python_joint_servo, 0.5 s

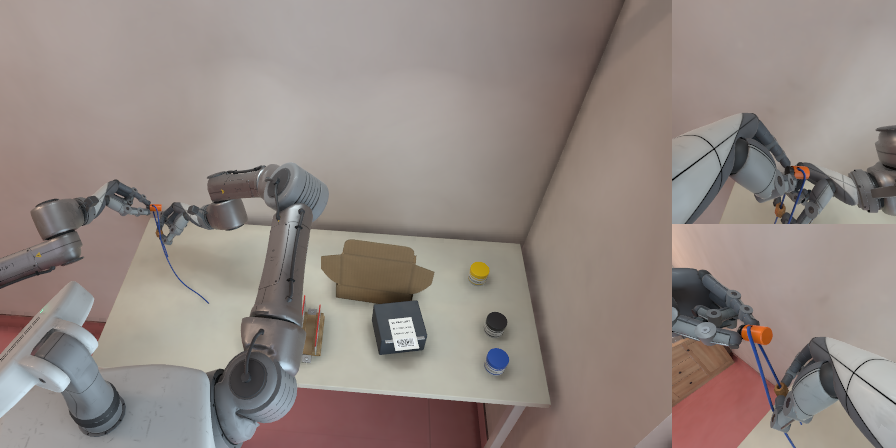R joints 101 40 -120 78 -137 -19 -47, 698 16 944, -24 77 -59, 96 28 -2, 5, tips 17 35 122, 19 65 124, 7 47 72, -11 45 64. L joints 63 54 -61 115 38 -43 106, 699 31 1056, 10 -75 -66, -99 -4 -10, 5, tips 16 -34 134, 17 -63 136, 7 -48 72, -11 -45 64. Torso joints 684. Base. Camera -338 -274 2061, 67 -12 -74, -16 -99 2
right.servo_j([1.759, 0.705, -2.093, 1.359, -2.397, -0.333, -0.822])
right.gripper.move(0.005)
right.move_thumb(0.017, 0.035, 0.122)
right.move_index(0.019, 0.065, 0.124)
right.move_middle(0.007, 0.047, 0.072)
right.move_ring(-0.011, 0.045, 0.064)
left.servo_j([1.095, 0.936, -1.061, 1.999, 0.666, -0.749, 1.856])
left.gripper.move(0.005)
left.move_thumb(0.016, -0.034, 0.134)
left.move_index(0.017, -0.063, 0.136)
left.move_middle(0.007, -0.048, 0.072)
left.move_ring(-0.011, -0.045, 0.064)
torso.move(0.684)
base.move(0.000, 0.000, 0.000)

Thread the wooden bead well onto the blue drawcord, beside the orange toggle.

right.gripper.move(0.000)
right.move_thumb(0.017, 0.039, 0.121)
right.move_index(0.019, 0.061, 0.122)
left.gripper.move(0.000)
left.move_thumb(0.015, -0.041, 0.132)
left.move_index(0.018, -0.056, 0.134)
